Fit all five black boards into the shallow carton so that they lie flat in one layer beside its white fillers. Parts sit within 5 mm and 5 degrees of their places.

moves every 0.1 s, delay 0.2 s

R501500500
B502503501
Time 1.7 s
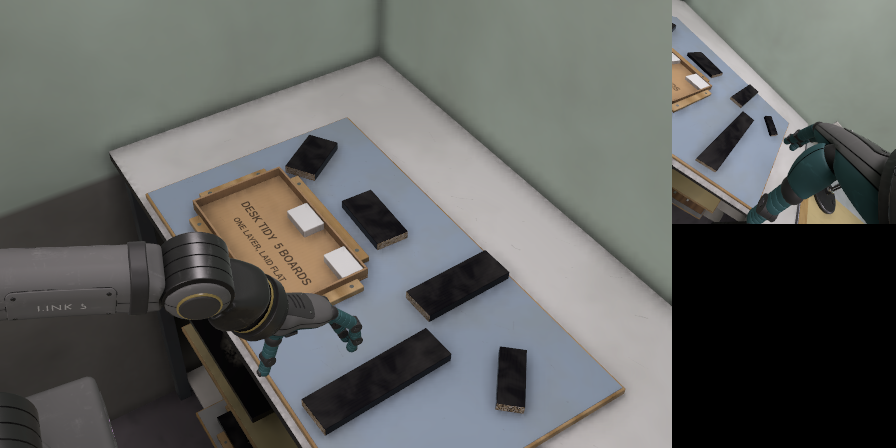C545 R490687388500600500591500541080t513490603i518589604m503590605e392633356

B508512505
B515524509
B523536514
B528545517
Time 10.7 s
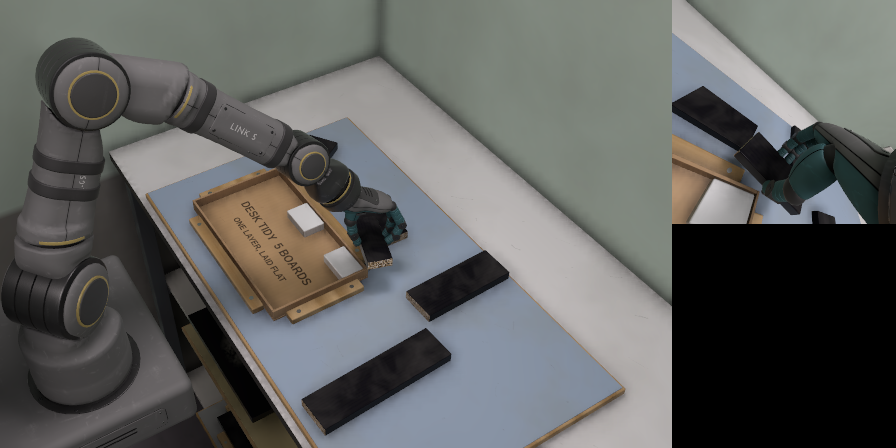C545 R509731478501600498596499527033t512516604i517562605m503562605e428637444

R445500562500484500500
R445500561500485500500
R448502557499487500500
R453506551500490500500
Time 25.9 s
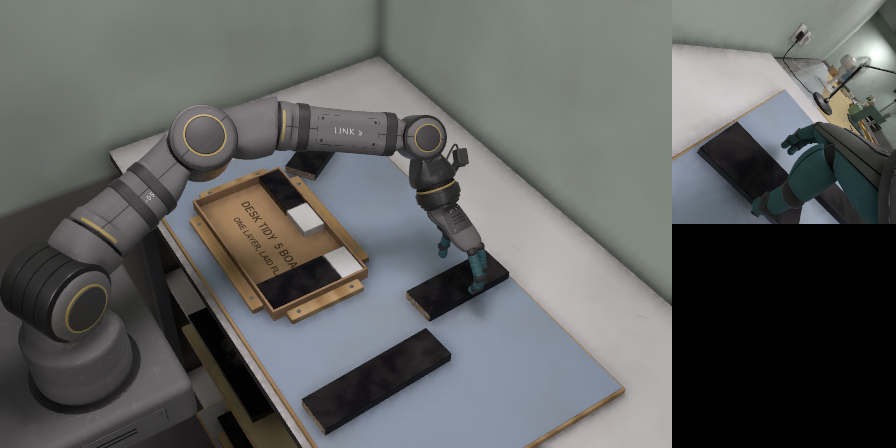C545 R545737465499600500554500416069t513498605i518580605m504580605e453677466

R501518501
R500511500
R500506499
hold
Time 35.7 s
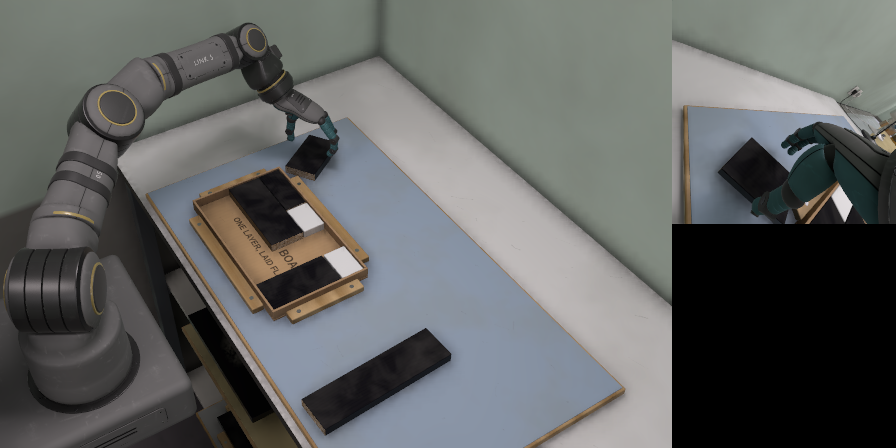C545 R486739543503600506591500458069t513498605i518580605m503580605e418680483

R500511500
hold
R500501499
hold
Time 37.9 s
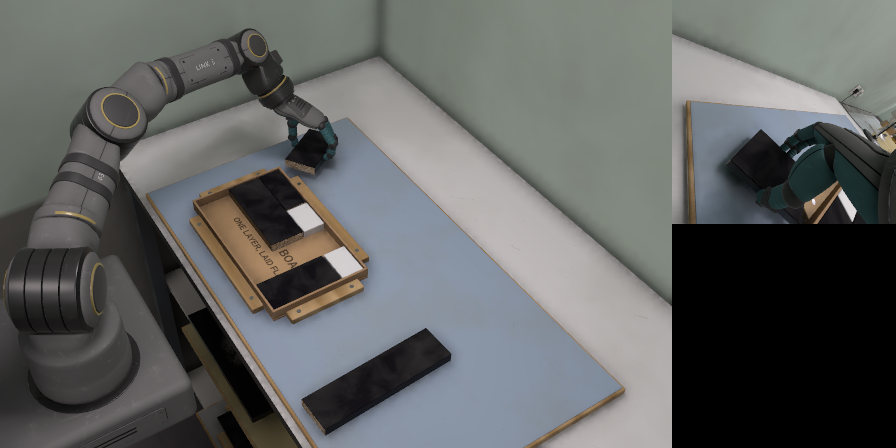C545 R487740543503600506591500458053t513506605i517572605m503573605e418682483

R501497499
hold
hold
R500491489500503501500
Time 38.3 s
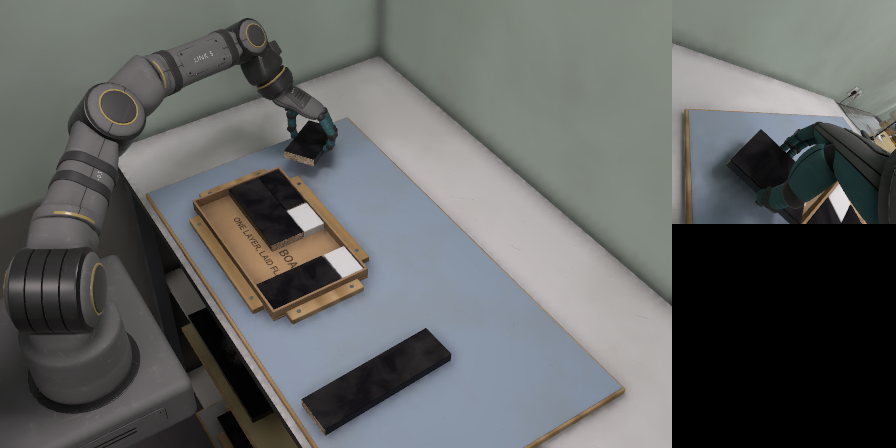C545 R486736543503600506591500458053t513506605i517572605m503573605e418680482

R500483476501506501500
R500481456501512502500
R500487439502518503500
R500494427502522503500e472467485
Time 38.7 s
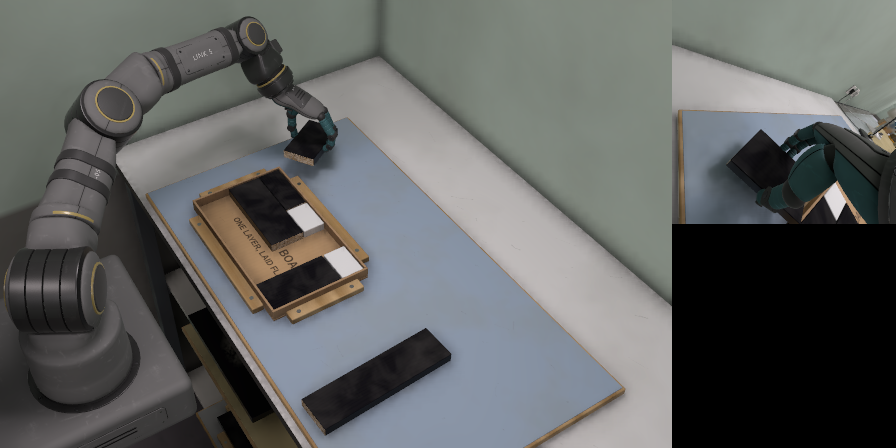C545 R486734541503600507590501456053t513506605i517572605m503573605e417677482

R500498420502525503500
R500499417502526503500
R500500417502526503500
R500502421502524503500
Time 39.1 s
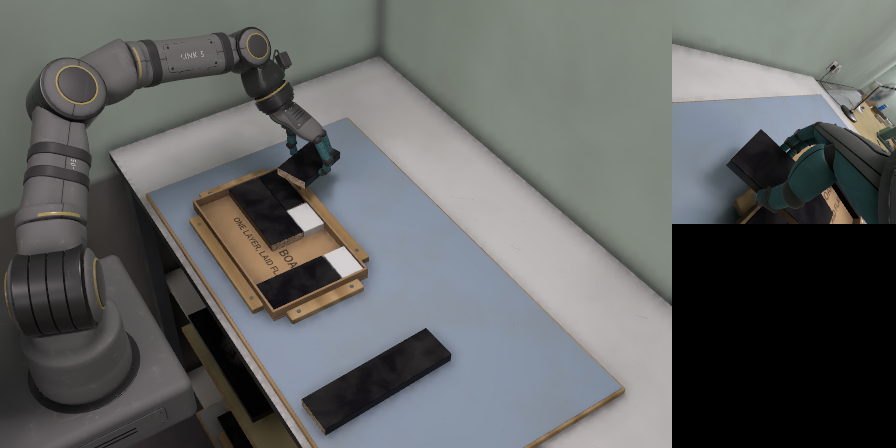C545 R486731519501600509578505438053t513506605i517572605m503573605e407665477

R500506429502521503500
R500514446501515502500
R500520463
R500517480
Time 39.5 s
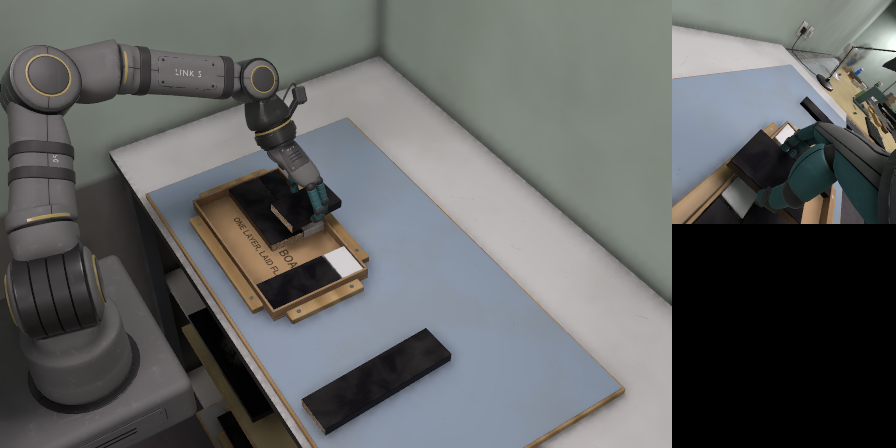C545 R486731494501599512558509419053t513506605i517572605m503573605e403657471

R501509491500501500500
hold
R501500499
hold
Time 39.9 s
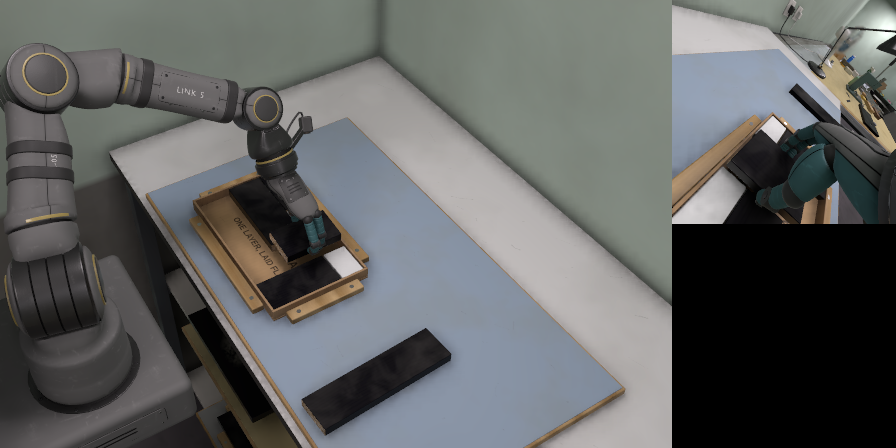C545 R485737484501599512552510415053t513506605i517572605m503573605e403656470

hold
R501505499
R501510499
R502510498
R503506498499500500500
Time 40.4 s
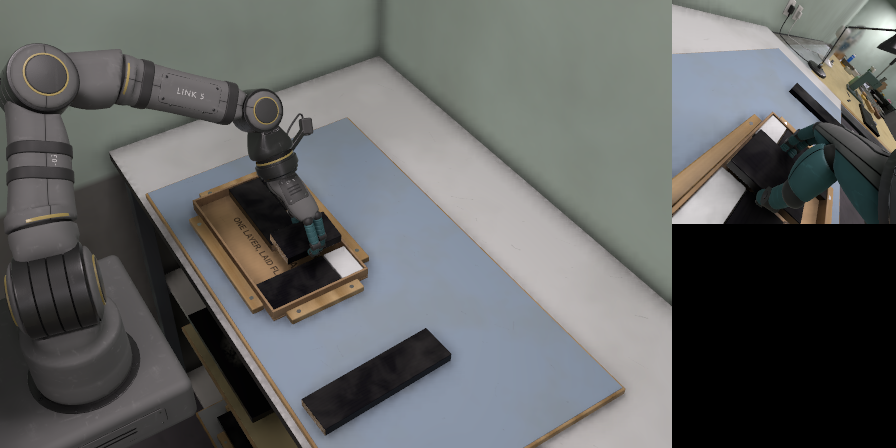C545 R486737484501599513552510415053t513506605i517572605m503573605e403656471

R503503499495500497500
R502502501491500494500
R500502502491500494500t500520498
hold
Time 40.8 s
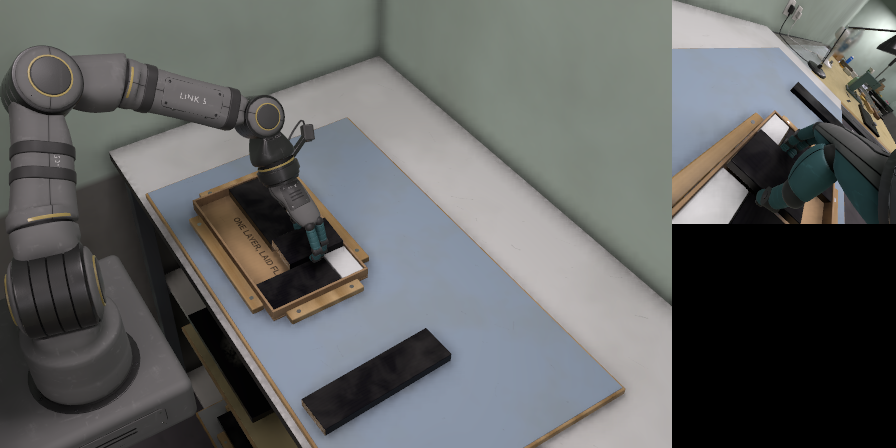C545 R486740484503599510552507415053t513506605i517572605m503573605e404658472

hold
hold
hold
Rt500510500i500493500m500496500
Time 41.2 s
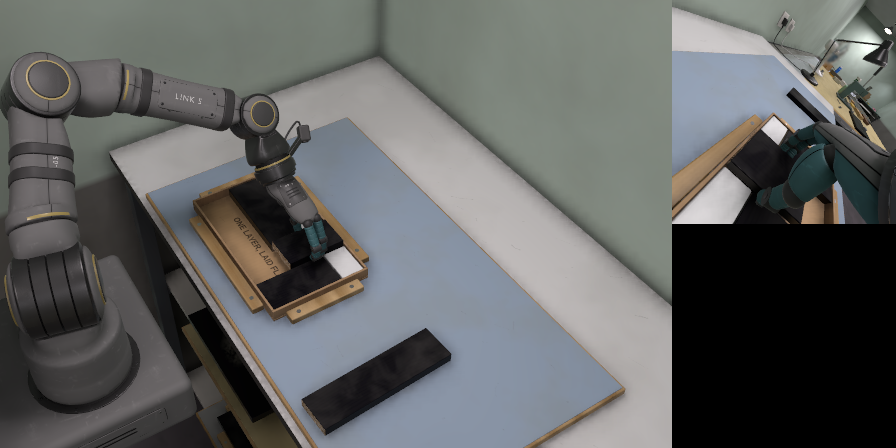C545 R486740484507600503552499415053t512506605i517572605m503573605e402662474

Rt501500500i500499500m500499500
Rt500499500i500501500m500501500
Rt500499500i500502500m500502500
Rt500499500i500503500m500503500
Rt500498500i500503500m500503500
R501500499t500495500i500506500m500505500
hold
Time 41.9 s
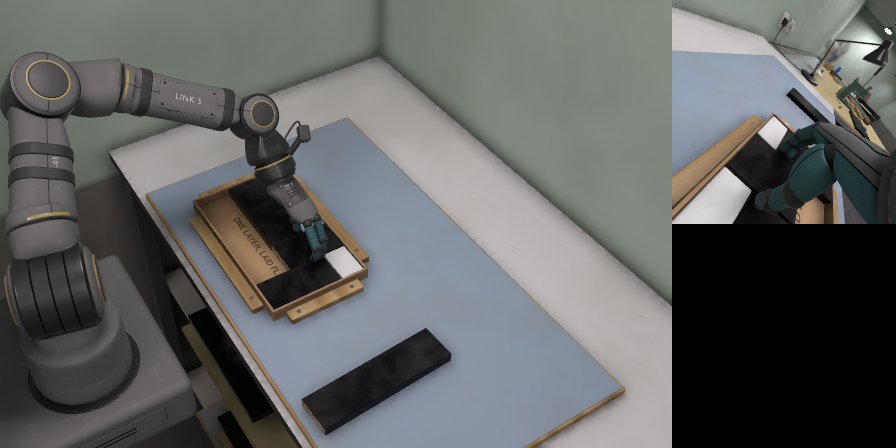C545 R486740484507600503552499415058t513504605i518574605m503575605e402662474

hold
hold
R502493496
R504480492500500501500
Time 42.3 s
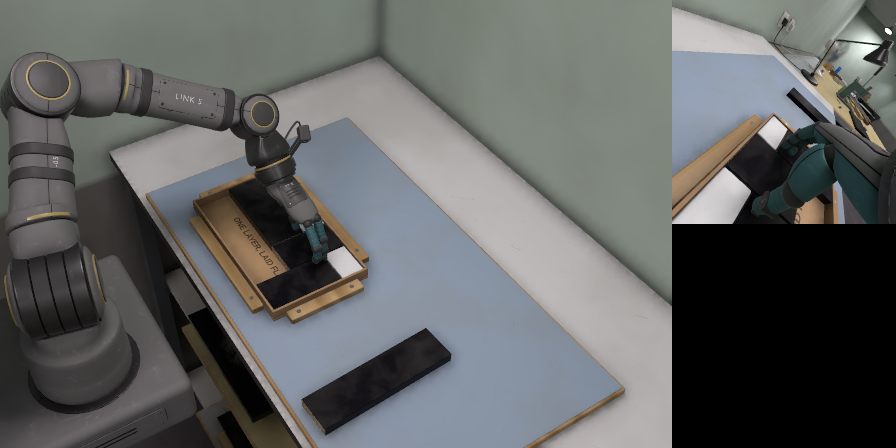C545 R486740484507600503552499415068t513499605i518580605m503579605e402662474

R509473479
R517475461499499502500
R524483444
R529491433499498502500
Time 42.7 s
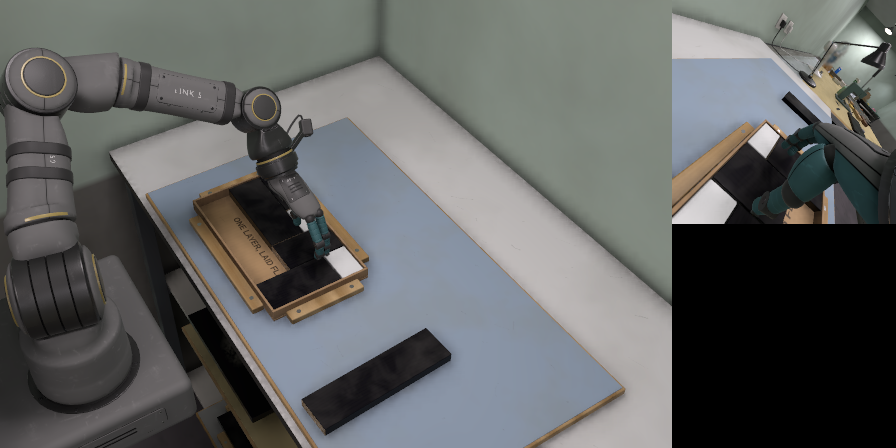C545 R488734480506600503552500415068t513499605i518580605m503580605e402659473

R531497428499498502500
R532499426499498502500
R532500425498499502500
R531500426498499502500
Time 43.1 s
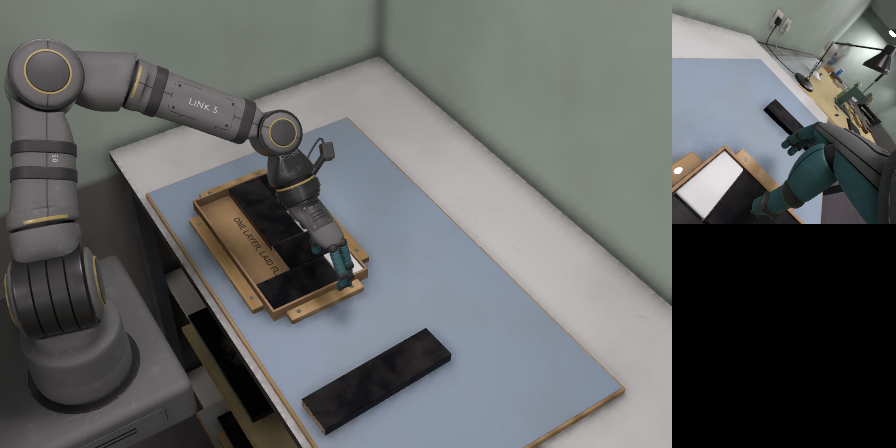C545 R497731459504600502554500416068t513499605i518580605m503580605e407652468

R530501429498499502500
R528503434499498502500
R523508445
R517516460
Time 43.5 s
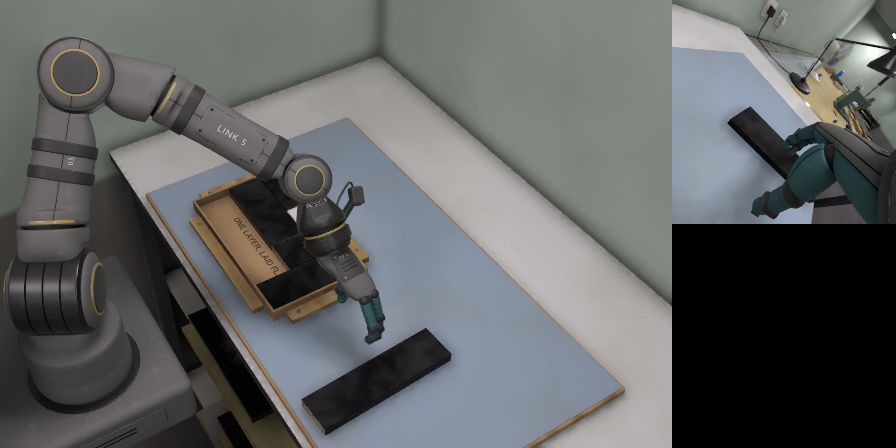C545 R507732435501600501555500417068t513499605i518580605m503580605e419648464

R510517475
R505513488
R502506495
hold
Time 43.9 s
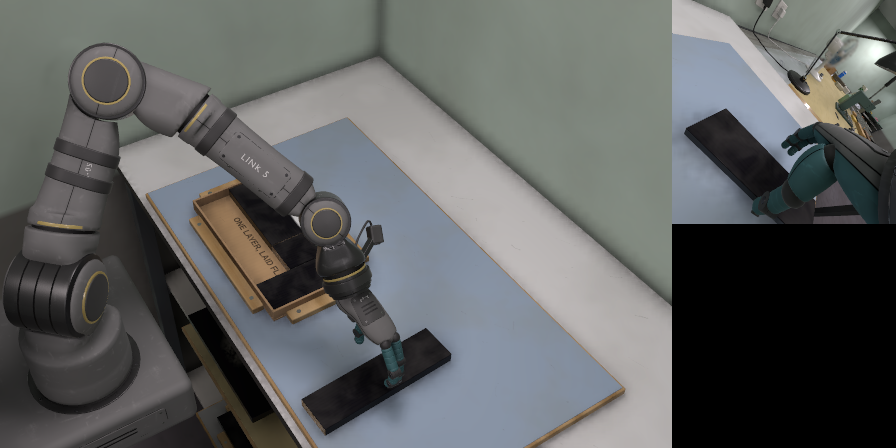C545 R512736422500600501556501417068t513499605i518580605m503580605e430648460

hold
hold
R501508500499500500500
R501516500
R502520500
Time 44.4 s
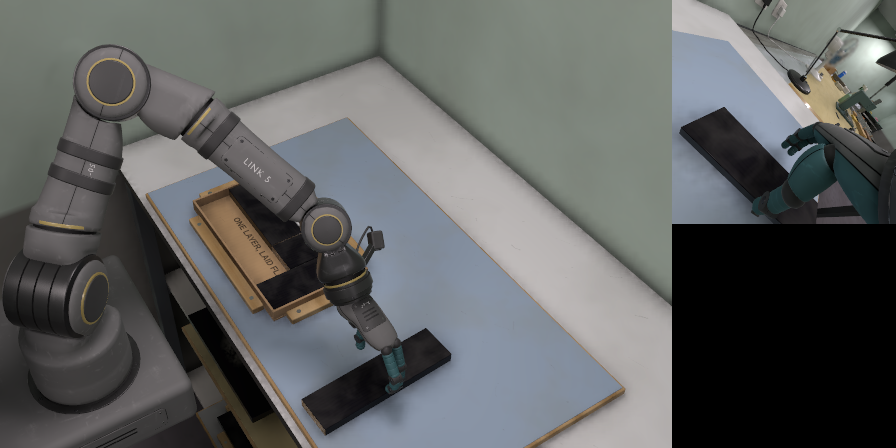C545 R512737421500600500556500417068t513499605i518580605m503580605e431649460

R501518500
R501511500
hold
hold
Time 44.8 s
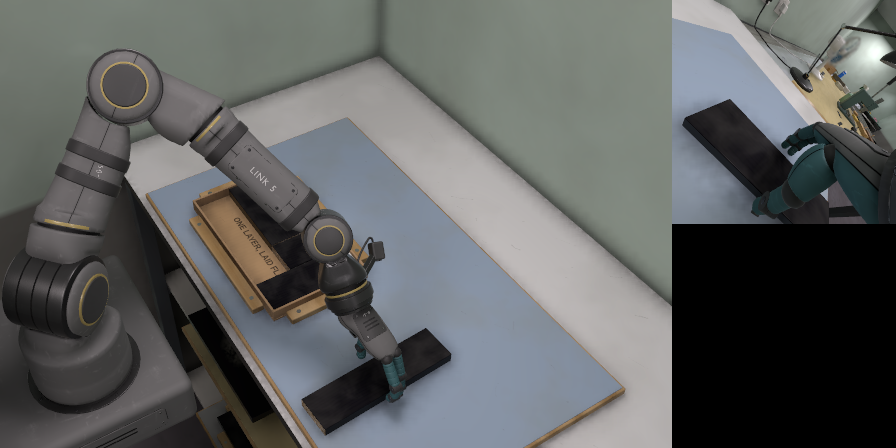C545 R512743421500600500556500417068t513499605i518580605m503580605e434652462

R500500499
R500500499
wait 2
Rt500502500i500497500m501497500
Rt500504500i500495500m501495500
Rt500504500m500495500
Rt500504500i500495500m500495500
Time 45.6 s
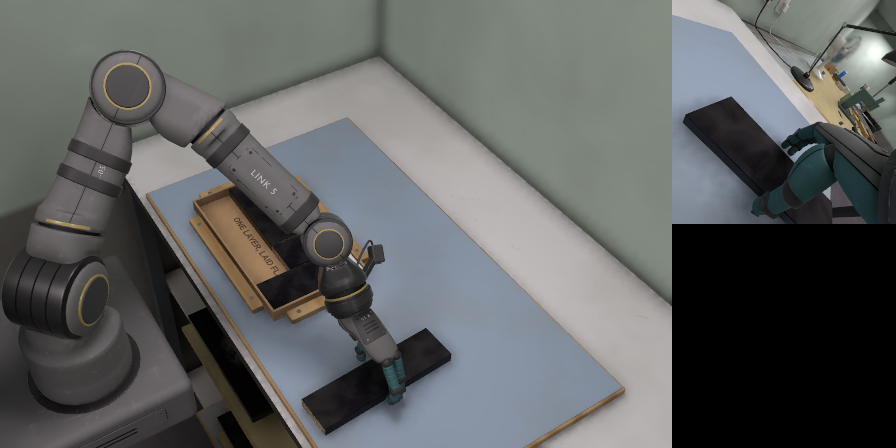C545 R512744421500600500556500417068t513499605i518580605m503579605e434652463

Rt500504500i500495500m500495500
Rt500504500i500495500m500495500
Rt500499500i500499500m500501500
Rt500506500i500496500m500498500
Rt500515500i500492500m500496500
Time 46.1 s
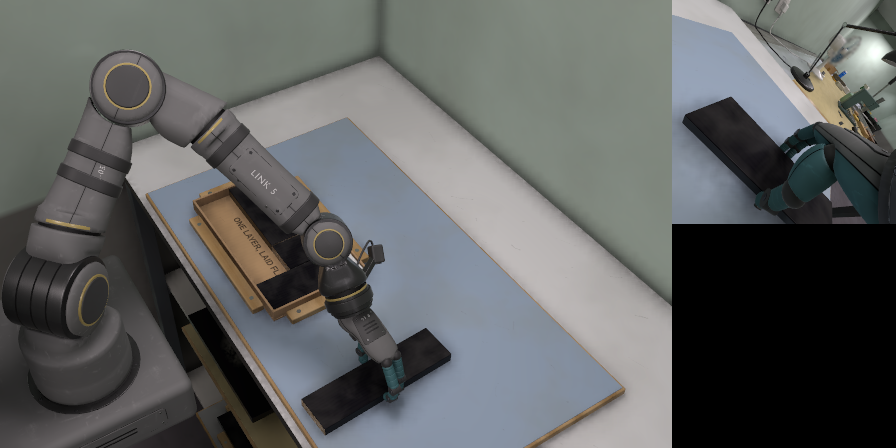C545 R512744421500600500556500417056t513504605i517572605m504572605e434652463

Rt501521498i500488499m500493499
R500499500
R501493500t501520498i500487499m500492499
R501486500
R501478500
R500475499
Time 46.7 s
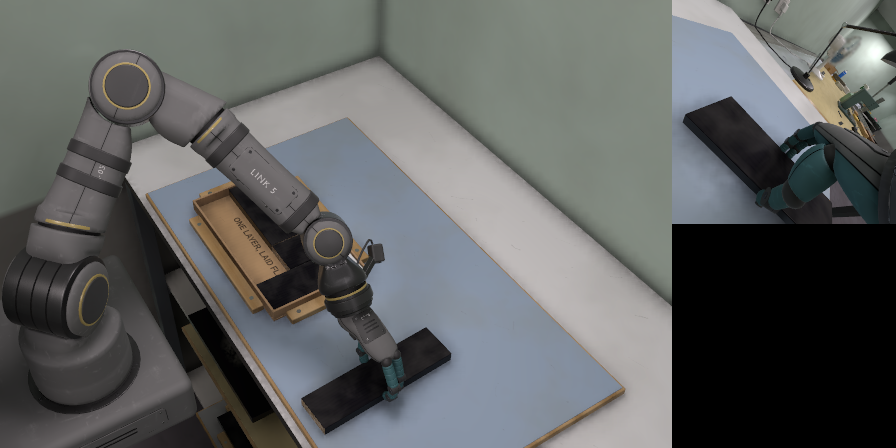C545 R512743421500600500556500417053t513506605i518572605m504572605e434652463

R500480499
R500488500
hold
hold
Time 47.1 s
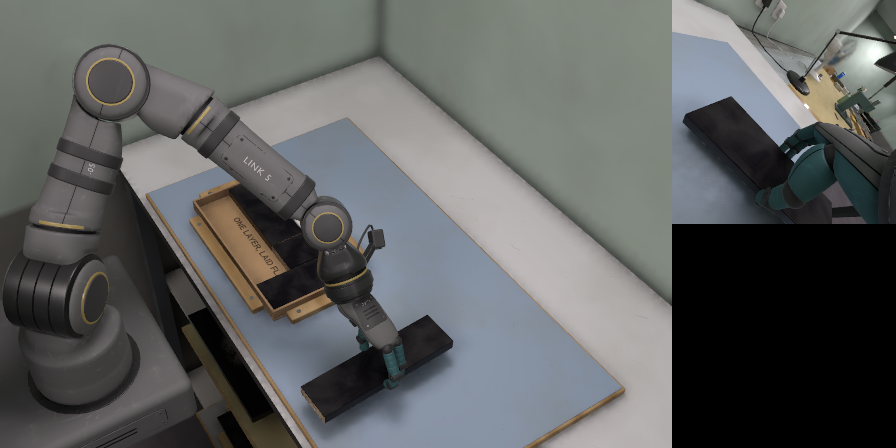C545 R512736421500600500556500417053t513506605i518572605m504572605e431649461

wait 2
Re502495493
Re504488483
Re506483475
Re507482470
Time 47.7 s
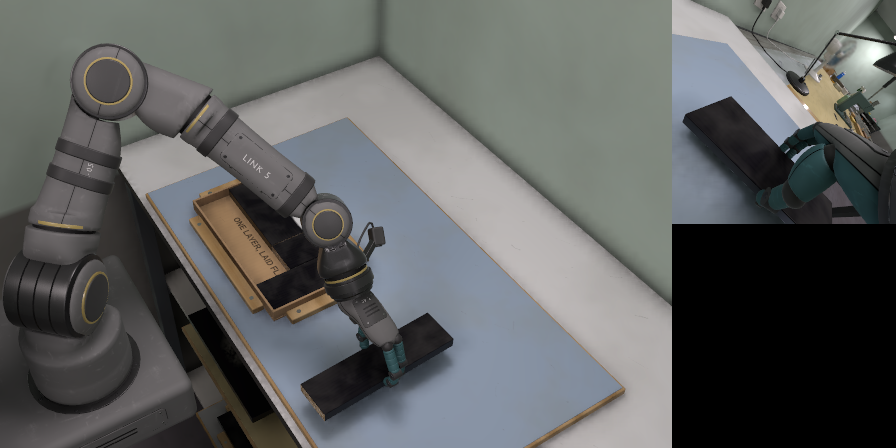C545 R512735422500600500556500417053t513506605i518572605m504572605e431648460

Re508483469
Re508485468
R500498500e507486468
R496491507500497500500e498485469
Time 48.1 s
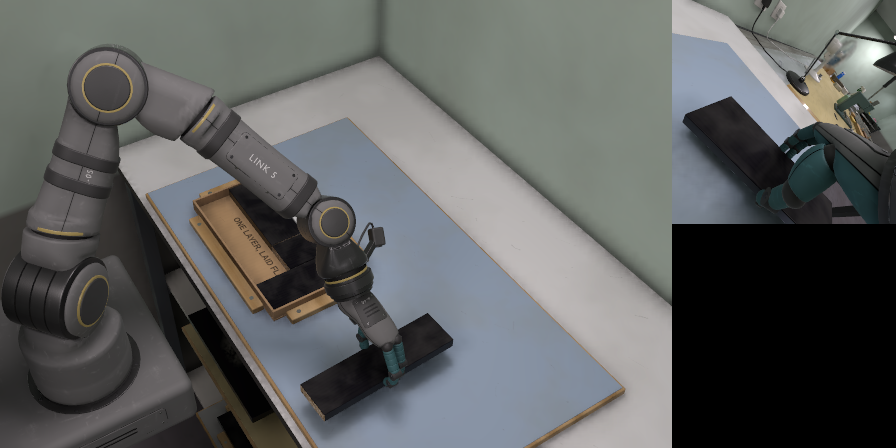C545 R512736422500600500556500417053t513506605i518572605m504572605e433643451

R491483516500494500500e487484473
R484483529500486500500e477484476
R478488539499479499500
R473494546498472499500
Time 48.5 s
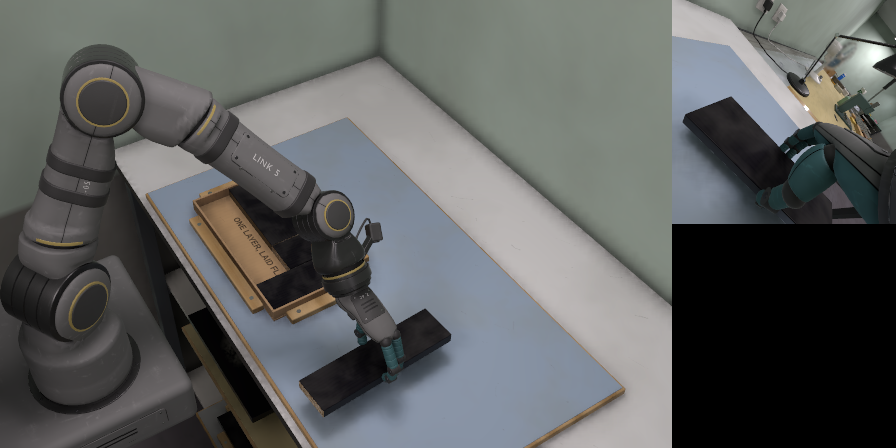C545 R511733423500600499558499419053t513506605i518572605m504572605e432638442

R470497550498469499500
R468499552499467500500
R466500552499466500500
R464500552499466499500
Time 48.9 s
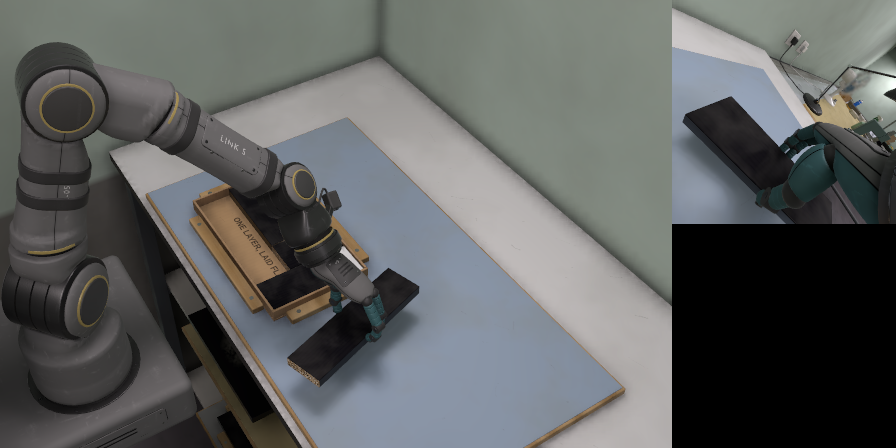C545 R503730437502600498578497438053t513506605i518572605m504572605e424633434

R463500551499466499500
R462500550500467499500
R461500549500467499500
R460500547500467498500
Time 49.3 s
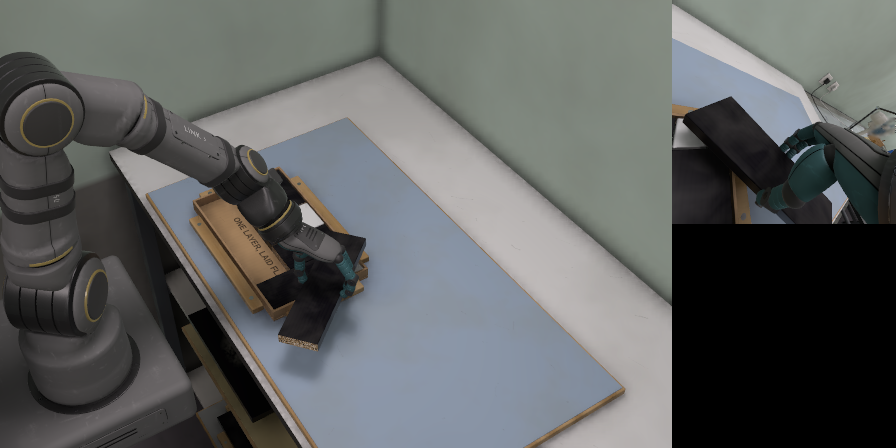C545 R492730455504600497596495472053t513506605i518572605m504572605e419631426

R459499546500466498500
R459499544500466498500
R459500543500467499500
R460501542500470499500
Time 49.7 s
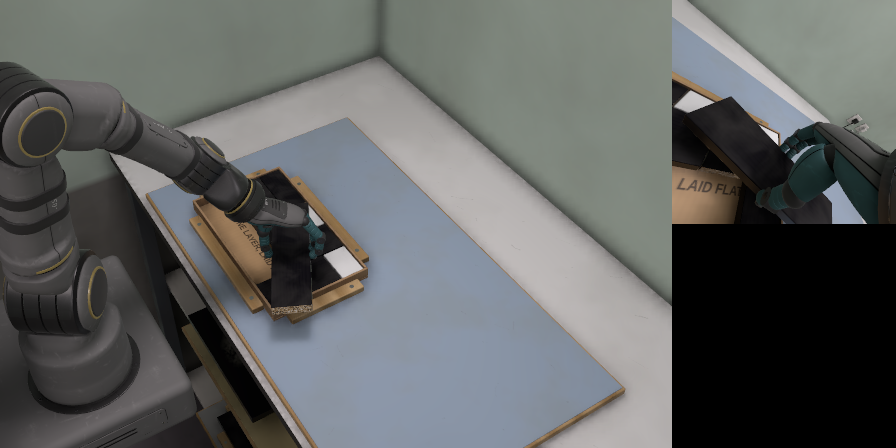C545 R479730471507600499599493510053t513506605i518572605m504572605e417630421

R461504539500474499500
R468511530501482500500
R477517522501489500500
R487516512
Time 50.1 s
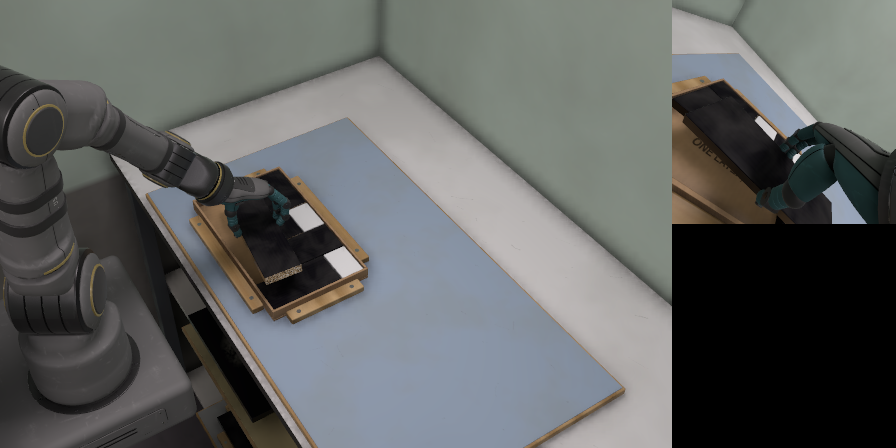C545 R465731485509600501590491544053t513506605i518572605m504572605e416630421

hold
hold
hold
R501500499
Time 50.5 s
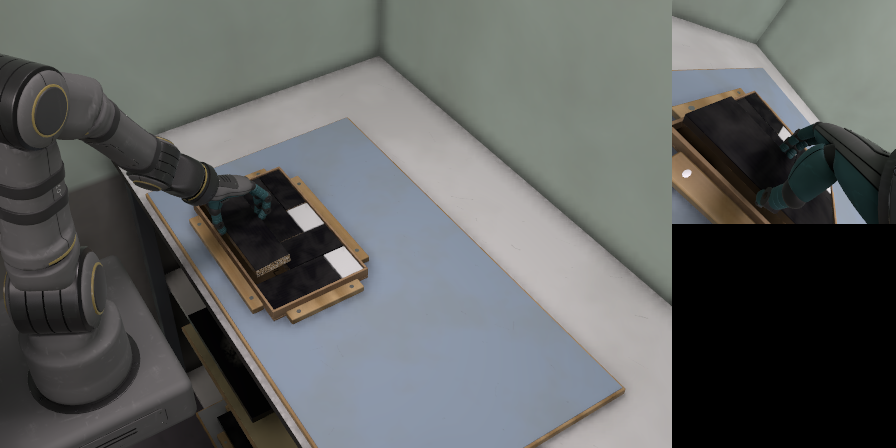C545 R459736491509600502585491552053t513506605i518572605m504572605e415631427

hold
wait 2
R501504500
R501507500
R500507500
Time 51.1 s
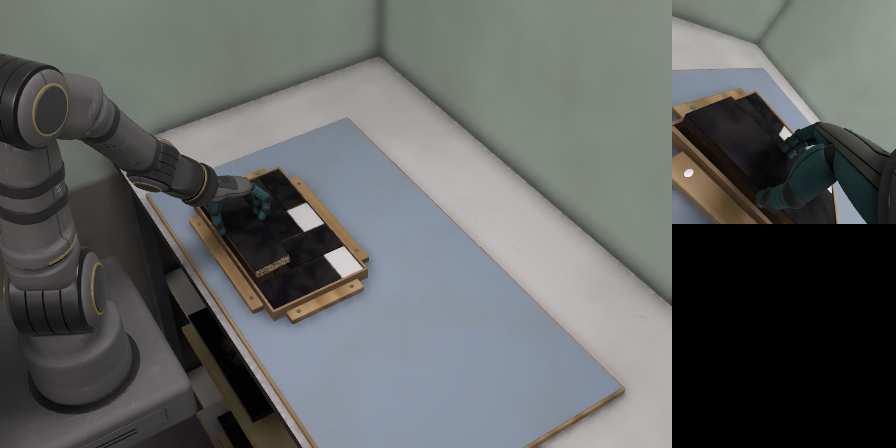C545 R459736491509600503585491552053t513506605i518572605m504572605e415631428

R499504501
R498502501500500501500
R499502500501500502500
R500504499499500506500
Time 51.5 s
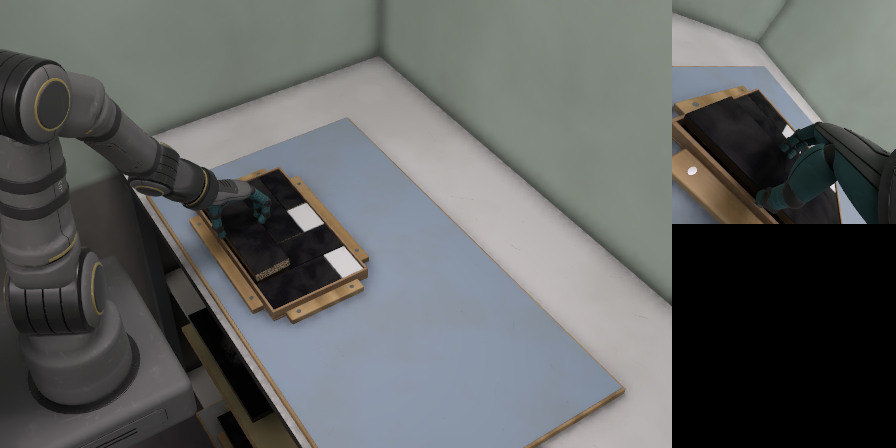C545 R459738491509600503585491552053t513506605i518572605m504572605e415631430

R501505498497500508500
R502504500496500507500
hold
R501500500499500502500
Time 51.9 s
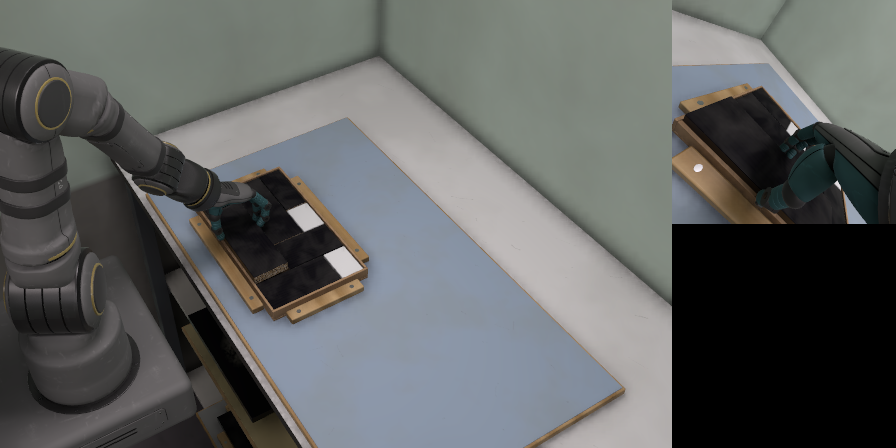C545 R458740491503600501585497552053t513506605i518572605m503572605e415631431

hold
hold
hold
Rt501510500i499493500m500496500
